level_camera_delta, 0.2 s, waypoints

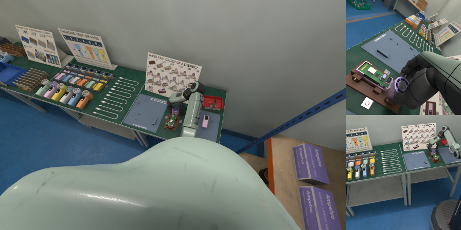R 19 772 501, -1 100 -2, -95 0 31, 41, tips 21 25 148, 31 85 149, 9 85 148, -13 51 68. Base. Head 19 60. Camera 1650, 0 86 50, 100 0 0

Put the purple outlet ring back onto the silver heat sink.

R500504499499500499486t503535490i498483496m499484495r500500500 B500500500 E499500
